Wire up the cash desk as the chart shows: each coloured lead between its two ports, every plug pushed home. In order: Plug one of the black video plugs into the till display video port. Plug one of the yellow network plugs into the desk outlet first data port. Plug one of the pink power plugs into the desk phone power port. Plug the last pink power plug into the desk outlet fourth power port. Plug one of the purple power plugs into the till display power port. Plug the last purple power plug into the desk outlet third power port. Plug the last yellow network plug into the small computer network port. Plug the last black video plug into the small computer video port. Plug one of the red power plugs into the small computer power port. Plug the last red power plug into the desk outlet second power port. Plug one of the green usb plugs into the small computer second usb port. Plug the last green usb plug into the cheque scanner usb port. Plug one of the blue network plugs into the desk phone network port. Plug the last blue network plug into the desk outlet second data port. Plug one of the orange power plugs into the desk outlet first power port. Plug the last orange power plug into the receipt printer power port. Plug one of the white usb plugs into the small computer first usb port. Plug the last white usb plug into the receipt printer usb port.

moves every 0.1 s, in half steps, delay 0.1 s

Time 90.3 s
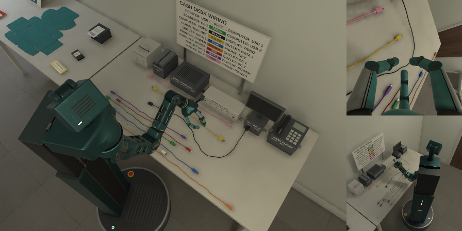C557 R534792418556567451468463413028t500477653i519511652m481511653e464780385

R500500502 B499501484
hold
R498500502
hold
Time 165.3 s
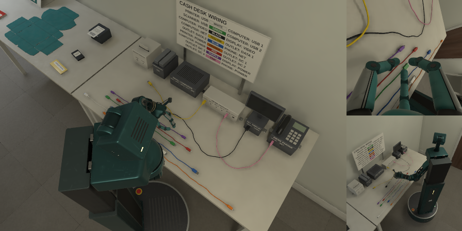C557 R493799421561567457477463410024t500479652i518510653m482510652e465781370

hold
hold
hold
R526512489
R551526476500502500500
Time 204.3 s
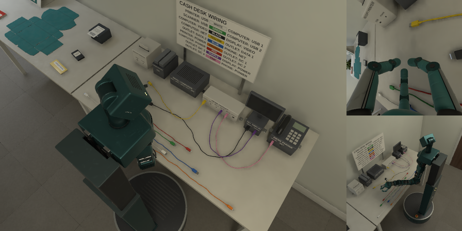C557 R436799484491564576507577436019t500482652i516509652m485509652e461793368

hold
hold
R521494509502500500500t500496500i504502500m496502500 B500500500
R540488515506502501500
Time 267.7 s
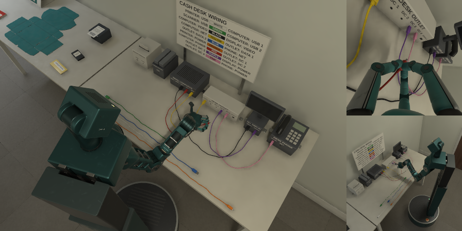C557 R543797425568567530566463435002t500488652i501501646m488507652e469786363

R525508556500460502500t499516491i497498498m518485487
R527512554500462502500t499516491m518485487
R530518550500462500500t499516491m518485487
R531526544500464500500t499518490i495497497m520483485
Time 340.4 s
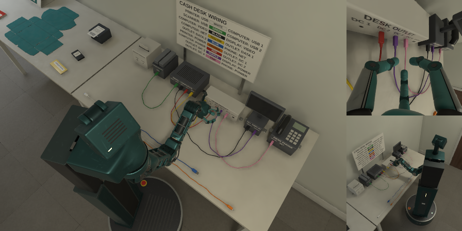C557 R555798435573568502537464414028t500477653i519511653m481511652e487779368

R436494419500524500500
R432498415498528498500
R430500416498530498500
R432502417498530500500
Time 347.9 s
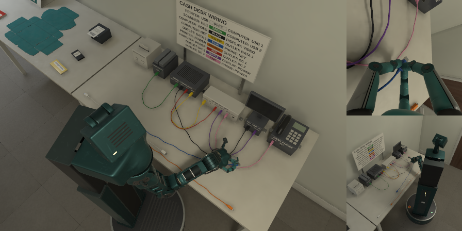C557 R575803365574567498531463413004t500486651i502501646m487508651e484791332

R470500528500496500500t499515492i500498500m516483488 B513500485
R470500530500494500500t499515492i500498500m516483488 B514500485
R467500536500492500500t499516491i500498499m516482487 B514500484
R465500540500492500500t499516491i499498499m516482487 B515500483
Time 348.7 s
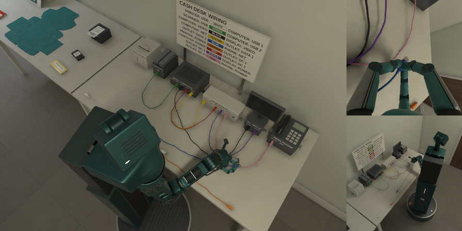C557 R576803363575566496529462412005t500486651i502501646m487508651e487792325

R458500545500492500500t499516492i500498500m516482487 B518500479
R460500545500492500500t499516492i500498500m516482487 B518500479
R462500548500490500500t499516492i500498500m516482487 B517500479
R459500549500492502500t499516491i500498500m516482487 B517500479
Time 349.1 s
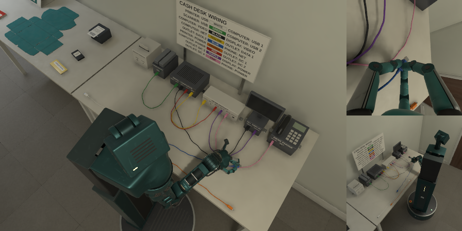C557 R576803363575566496529462412005t500486651i502501646m487508651e490793320

R457500549500492502500t499516491i499498499m516482487 B517500479
R460500547500492500500t499516491i500498499m516482487 B516500479
R462500544502490500500t499516491i500498499m516482487 B516500480
R462500544502490500500t499516491i500498500m516481487 B516500480
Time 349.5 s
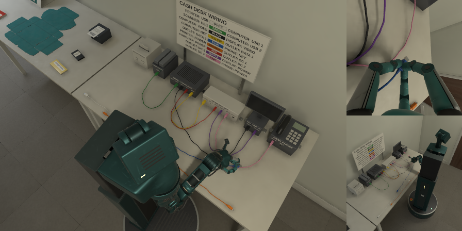C557 R577803363574567496529462412005t500486651i502501646m487508651e494793316

R464500544500492500500t499516491i500498500m516481487 B515500481
R466500542500494500500t499516491i500498500m515481487 B514500482
R466500542500492500500t499516491i500498500m515481487 B513500483
R467500538500492500500t499516491i500498500m516481487 B513500484
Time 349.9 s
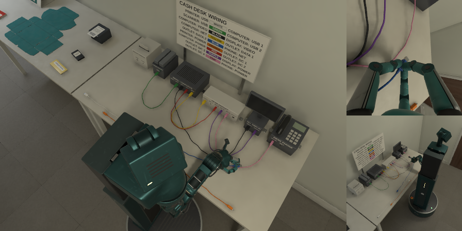C557 R577803363574567496529462412005t500486651i503501646m487508651e498793311

R471500535500494500500t499516491i500498500m516481487 B512500485
R474500531502494500500t499516491i500498499m516481487 B511500486
R476500529502494500500t499516491i500498499m516481487 B509500488
R476498527500494500500t499516491i500498499m516481487 B508500489
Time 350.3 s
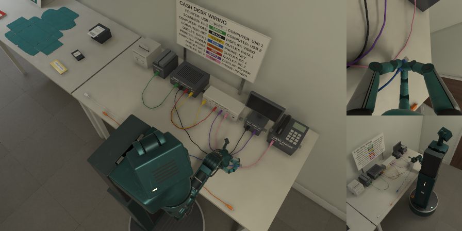C557 R577803364575566497530463412005t500486651i502501646m487508651e501793308

R481498526500494500500t498516491i500498500m516482487 B507500490
R483500520t498516491i500498500m516482487 B506500492
R488500517500496502500t498516491i500498500m516482487 B504500494
R490500513t498516491i500498500m516482487 B503500496
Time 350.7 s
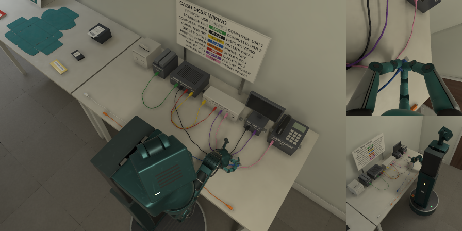C557 R577803364575566498530463412005t500486651i503501646m487508651e504793306

R493500511500498500500t498516491i500498499m516482487 B502500497
R495500507t498516491i500498499m516482487
R496500503500498500500t498516491i500498499m516482487
R498500504t498516491i500497500m516482487
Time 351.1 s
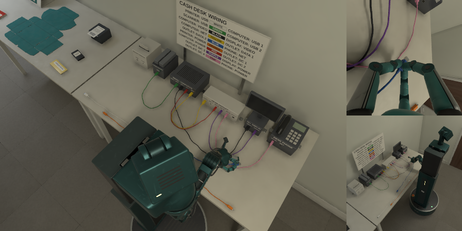C557 R576803365574567498531463413005t500486651i503501646m487508651e504793306

Rt498516491i500497500m516482487
R500500502t498516491i500497500m516482487
Rt498516491i500497499m516482487
Rt498516491i500497499m516482487
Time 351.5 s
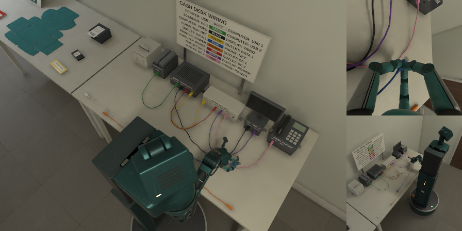C557 R576803366574567499532463413005t500486651i502501646m487508651e504793307

Rt498516491i500497499m516482487
Rt498516491i500497499m516482487
Rt498516491i500497499m516482487
R500498500t498516491i500497499m516482487
R512484502500498500500t498516491i500497499m516482487
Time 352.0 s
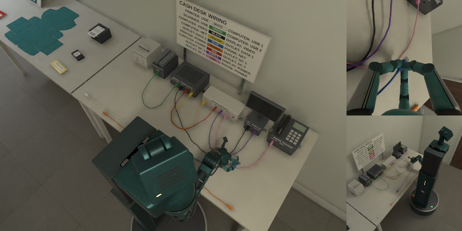C557 R576803366574567499532463413005t500486651i503501646m487508651e504793307

R528466502500494500500t498516491i500497499m516482487
R552466503500484500500t498516491i500497499m516482487
R572480505500472500500t498516491i500497499m516482487
R584494505500466500500t498516491i500497499m516482487
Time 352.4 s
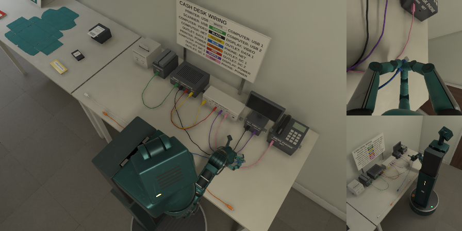C557 R583798367574567505539463416005t500486651i503502645m487508651e509792310

R588498505500464500500t498516491i500497499m516482487
R586500505500462500500t498516491i500497499m516482487
R586498505500462500500t498516491i500497499m516482487
R586498505500464500500t498516491i500497499m516482487
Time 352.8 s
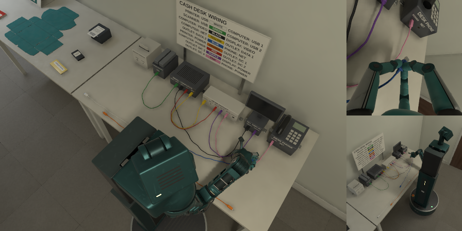C557 R602798369570567524560463429005t500486651i503502645m487508651e522789314

R588500507500464500500t498516491i500497500m516482487
R588504509500462500500t498517490i498496499m517481486
R585506511500462500500t498517490i498496499m517481486
R580514518500464500500t498519489i496495497m520480484
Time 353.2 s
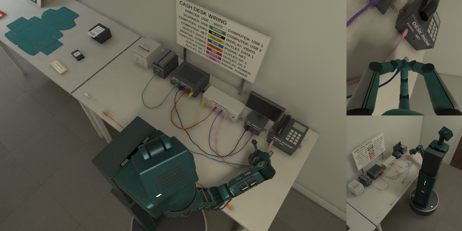C557 R620798371561567543577463448005t500486651i502501646m487508651e540781316

R573526526500464500500t498521487i494493494m522479481
R554534531500474500500t498522486i493493493m523478479
R534536531t498522486i493493493m523478479
R517528524498498500500t498520488i494493495m523478480
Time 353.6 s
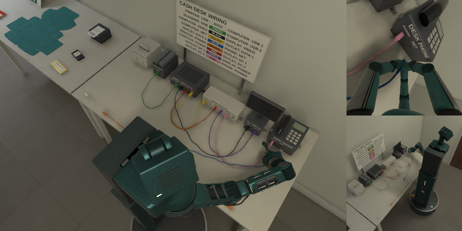C557 R633804377550567555586463465004t500486651i502501645m487508651e557768318

R506514513t498519488i494494495m522478481
R501504504t498519489i495494496m521479482
Rt498515492i501498500m515482488
Rt498515491i501498500m516482487
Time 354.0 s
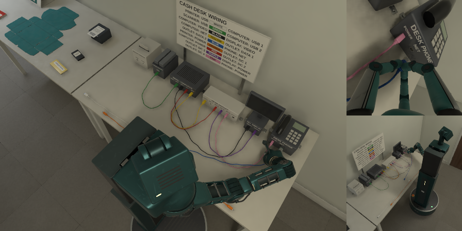C557 R635806379550567555586463466004t500486651i502501645m487508651e559765320

Rt498516491i501497500m516482487
Rt498516491i501497500m516482487
Rt498516491i501497500m516482487
Rt498516491i501497500m516482487
Rt498516491i501497500m516482487
Rt498516491i501497500m516482487
R503500506502498496500t498516491i501497500m516482487
R506498517507498495500t498516491i501497500m516482487
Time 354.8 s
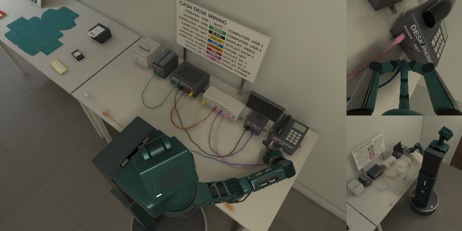C557 R635806379550567554586463466004t500486651i502501645m487508651e559765320

R507498523509498495500t498516491i501497500m516482487
R507498523507500493500t498516491i501497500m516482487
R506500517505500495500t498516491i501497500m516482487
R505500511t498516491i501497500m516482487
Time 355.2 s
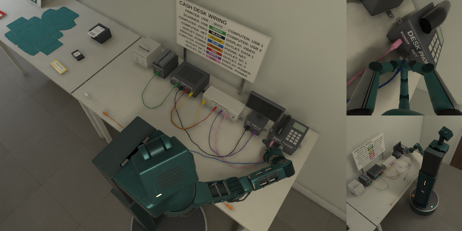C557 R636806383552563558586462465004t500486651i502501645m487508651e559764321

R505498507t498516491i501497500m516482487
R505500505t498516491i501497500m516482487
R503500504t498516491i501497500m516482487
R503500504t498516491i501497500m516482487
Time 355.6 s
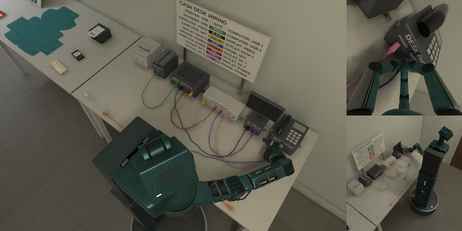C557 R638806385553561559585461464004t500486651i502501645m487508651e560763322

R503500504t498516491i501497500m516482487
R505498505t498516491i501497500m516482487
Rt498516491i501497500m516482487
Rt498518490i498495498m518481485
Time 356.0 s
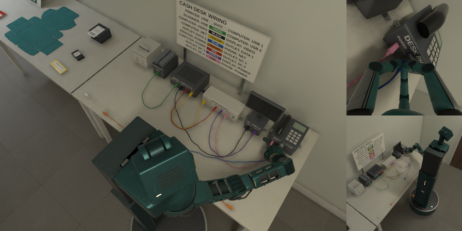C557 R638806386553561559585461465004t500486651i502501645m487508651e561762323

R502500502t498520488i496494496m521479482
Rt498522486i493493494m523478480
Rt498524485i491492493m525477478
Rt498530479i484488485m533474468
R502502502t498531478i483487484m534473466
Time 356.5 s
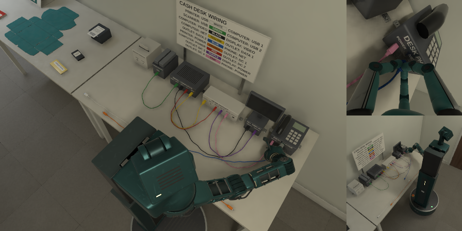C557 R638806386553561559585461465004t500486651i502501645m487507651e561762323

R503502504t498531478i483487484m534473466
R505504509t498531477i484488485m534473465
R507504511t498531477i484488485m534473465
R509504511t498530478i484488485m534473465
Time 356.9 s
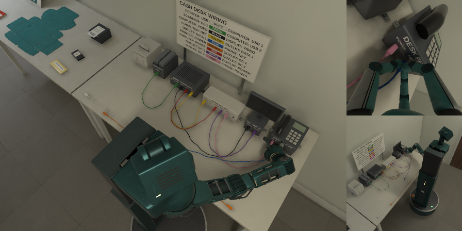C557 R639806387553561559585461464003t500486650i501501644m487507651e562761323

R509504511t498530479i485488486m534473465
R510504513t498529479i485488486m534473465
R510504513t498529479i485488486m534473465
R512504514t498529479i486489487m534473465
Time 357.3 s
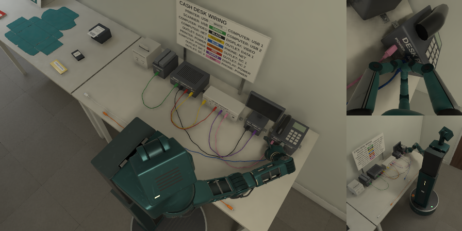C557 R640806388553561559585461465002t500486650i500500644m487507651e563759324

Rt498529480i486489488m534473465
Rt498529480i486489488m534473465
R505502509t498529480i487489488m534472465
Rt498529480i487489489m534472465
Rt498529480i487489489m534472465
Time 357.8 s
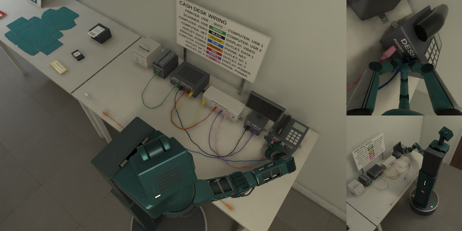C557 R640806389553561559585461465002t500486650i500500643m487507651e564757325

Rt498529480i487489489m534472465
Rt498526483i489491491m531475470
R501502504t499511494i495496496m514488490
R498500500t500499500i501500500m500500501
R498500498t500499500m499500500
Rt500499500i502501501m499500500
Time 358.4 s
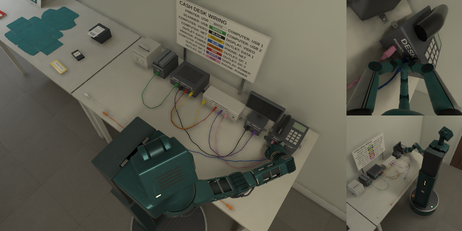C557 R640806389553561559585461464004t500485651i500500644m486508651e563759325

Ri502501500m500500499
Ri501501500
R498500498
R497498496t500501499
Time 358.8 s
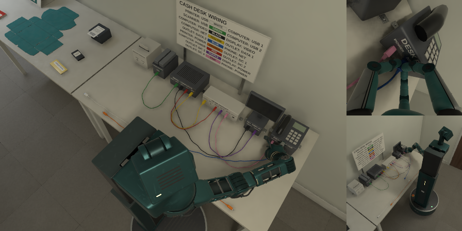C557 R640806388553561559585461465008t500483651i502501643m485509651e563759324

R491492491m502499499
R486486484
R479480473
R470478464
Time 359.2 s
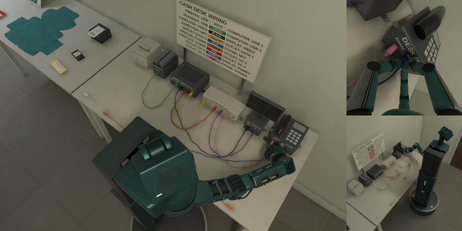C557 R638804386553561559585461465007t500484650i502501643m485508651e561762323

R470478470t500499501i508505505m499501501
R472478484t500497502i511507507m497501501
R483482494t500497502i512507507
Rt500497501i508505504m498501501
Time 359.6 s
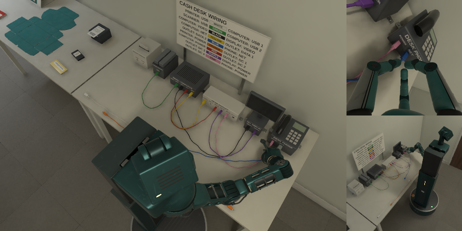C557 R632799381553561559585461464015t500482651i510506649m485509651e555769319

hold
Ri503502502
R498500498t500498500i504502501m498501500
R479496487502500500500m498501500
R455492472504502501500m498501500
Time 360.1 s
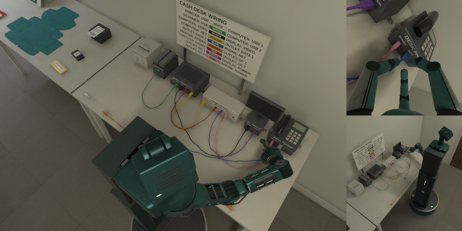C557 R632799381553561559585461464022t500480652i517510652m483510652e555770319

R426492476510506503500
R402494492517508510500
R390498508518508518500
R389500516517506522500
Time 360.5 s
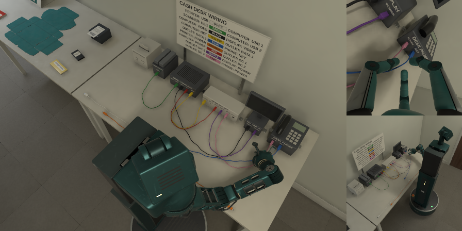C557 R617797376553559561585466459027t500478652i519511652m481511652e543780314

R391500518515504526500
R393500517514502530500
R393498517512500532500
R393500517510496534500
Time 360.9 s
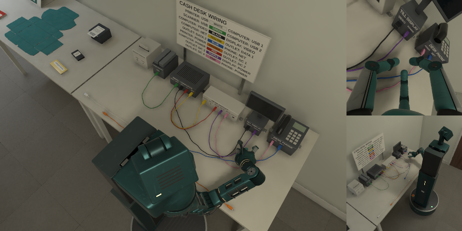C557 R594797380545561565587487453027t500478652i519511652m481511652e528787311

R393500517508494535500
R395500517505494537500
R399498517503492539500
R401498516501490538500
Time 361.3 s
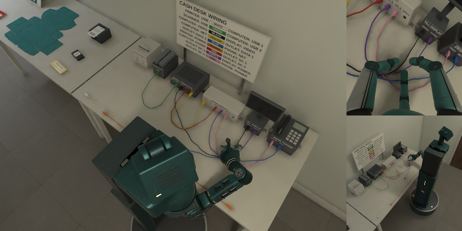C557 R571797383527567570588512455027t500478652i519511652m481511652e518791309

R405500514499488536500
R409500515497486536500
R415500515493484535500
R418500514491482535500
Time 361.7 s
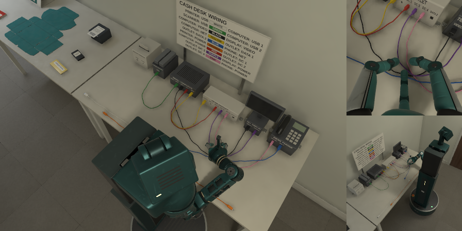C557 R550797386503571570585535461027t500478652i519511652m481511652e513792308

R422500514491482535500
R426500513490482533500
R430500513488482531500
R434500514488482531500
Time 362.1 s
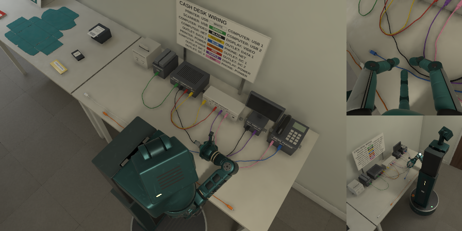C557 R532797389476573563579553468027t500478652i519511652m481511652e512792310

R438500512486482530500
R440500512484480530500
R442500511482480528500
R446502511483482526500
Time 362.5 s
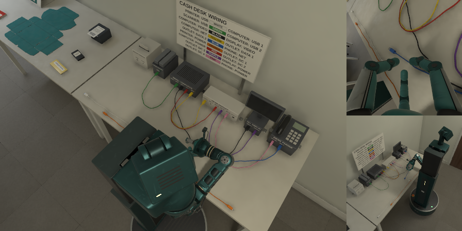C557 R517797391452572551570566472027t500478652i519511652m481511652e513791314

R461506509483486522500
R475508505486490518500
R488506502491494511500
R496504501495498505500
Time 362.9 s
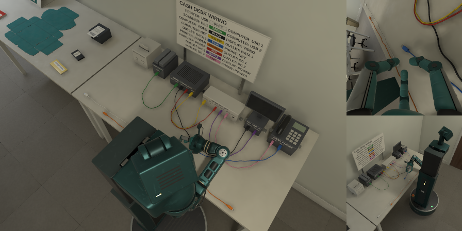C557 R509798393437568537562573471027t500478652i519511652m481511652e515790318

hold
hold
hold
R478512515500498500500
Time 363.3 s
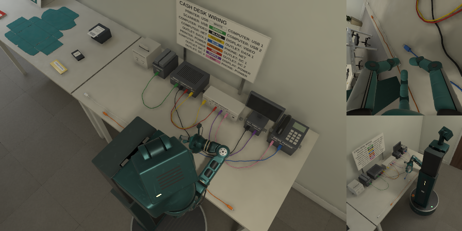C557 R508799393434567534560574469027t500478652i519511652m481511652e515789319

R456526533500496500500
R440538545500494500500
R437544548502494500500
R453550536
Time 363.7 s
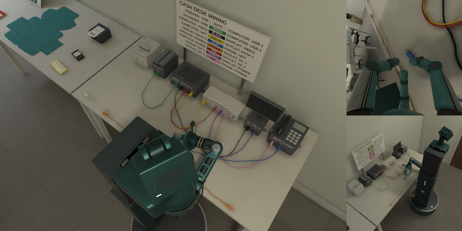C557 R498804400433567531560574471027t500478652i519511652m481511652e513789321

R473552519
R491538507
R498522502
R500510500
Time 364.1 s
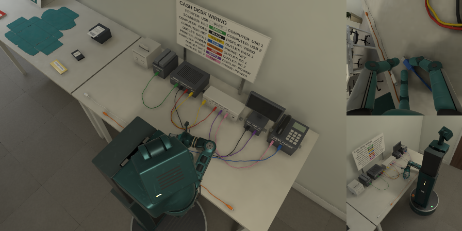C557 R493813403432567531561575472027t500478652i519511652m481511652e511789323

R500506500t500502500i498499500m502499500
R500504500t500507500i493496500m507496500
R500504500i495497500m505497500
R500504500t500505498i492495496m508496496
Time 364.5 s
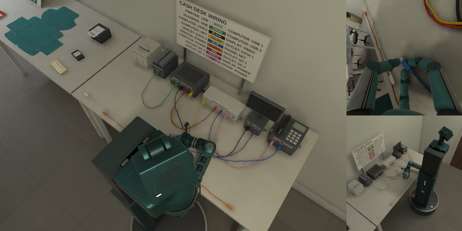C557 R493815404432567531561575472019t500483652i516509653m485509652e511789322

R500504500t500512494i483490490m517490490
Rt500518489i475485482m525485482
R500502500t500516490i474485481m526485481
Rt500506496i477487484m523487484
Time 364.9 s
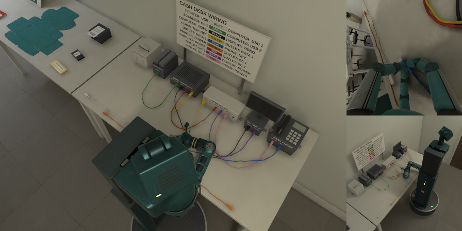C557 R493815404432567531561575472004t500498644i513507651m487507651e511789323

Ri474485481m526485481
Rt500502500
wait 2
R500496500
R500486500m526486481
R500472500m526486481
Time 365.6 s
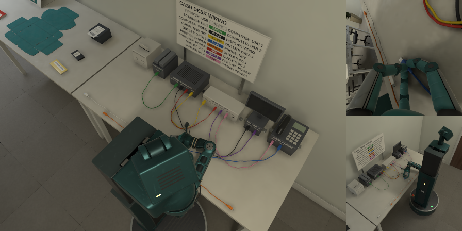C557 R493815404432567531561575472003t500500644i513507651m487507651e511789323

R500460500i473486480m526486480
R500448500502502500500t500501499i473486480m527486480
R500442498506506501500i473486480m527486480
R508452497514514502500i473486481m527486481
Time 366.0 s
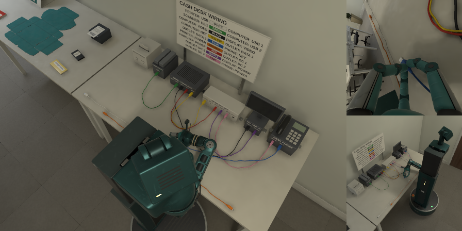C557 R493806404433566533560575472003t500500643i513507651m487507651e511789323

R516466498522522505500t500501500i473486481m527486481
R524476499523530509500i473486480m527486480
R530484500519534510500i473486480m527486480
R536492501515534512500i473486480m527487480
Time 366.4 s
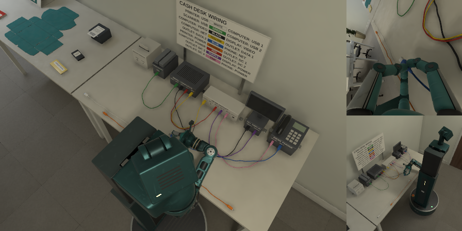C557 R497798404438558553552581473003t500499644i513507651m488507651e509791315

R538496503515534512500i473487480m527487480
R540498503513536512500i473487480m527487480
R542498501511536511500i473487480m527487480
R544500502511536511500i472487480m527487480
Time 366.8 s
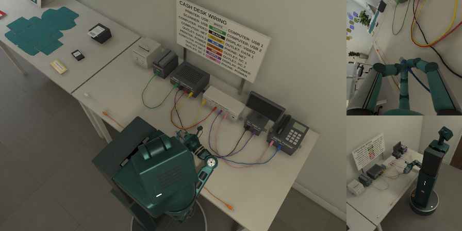C557 R506797405449547572538588470003t500499644i513507651m487507651e504793306

R544502502509536511500i472487480m527487480
R548502504509538511500i472487480m528487480
R550502504507538509500i472487480m528487480
R552502505505538509500i472487480m528487480
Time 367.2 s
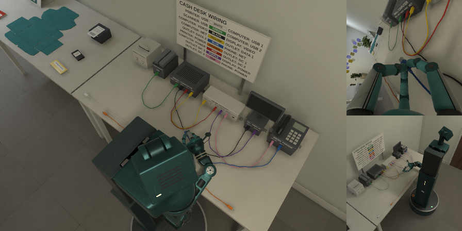C557 R516797406467538586522592467003t500499644i513507651m488507651e499793299

R552500505505538507500i472487480m528487480
R556500505505540507500t500500501i472487480m528487480
R558500505503540506500i472487480m528487480
R560500508501540506500i472488480m528488480
